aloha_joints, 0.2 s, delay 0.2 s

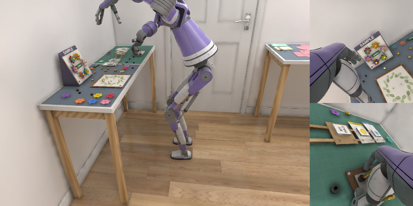R joints 82 66 -87 123 25 -88 115, 440 -314 802, 3 -1 -100, 66 -75 3, 30, tips 16 16 107, 16 78 107, 6 44 74, -10 41 65. L joints 45 106 17 123 101 -78 37, 399 325 1180, 0 0 -100, -100 0 0, 96, tips 15 12 123, 21 -106 124, 4 -106 125, -13 -107 122. Torso joints 411. Base. Camera -70 1551 1346, 17 -86 -48, -99 -16 -5
[0.778, 1.855, 0.288, 2.155, 1.755, -1.363, 0.654, 1.00, 0.015, 0.012, 0.123, 0.021, -0.106, 0.124, 0.004, -0.106, 0.125, -0.013, -0.107, 0.122, 1.440, 1.153, -1.513, 2.139, 0.438, -1.541, 2.013, 0.31, 0.016, 0.016, 0.107, 0.016, 0.078, 0.107, 0.006, 0.044, 0.074, -0.010, 0.041, 0.065, 0.411, 0.000, 0.000, 0.000]

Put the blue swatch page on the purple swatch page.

[0.778, 1.855, 0.288, 2.155, 1.755, -1.363, 0.654, 1.00, 0.015, 0.012, 0.123, 0.021, -0.106, 0.124, 0.004, -0.106, 0.125, -0.013, -0.107, 0.122, 1.515, 1.213, -1.430, 2.241, 0.550, -1.617, 1.927, 0.31, 0.016, 0.016, 0.107, 0.015, 0.078, 0.107, 0.007, 0.044, 0.073, -0.010, 0.041, 0.066, 0.411, 0.000, 0.000, 0.000]
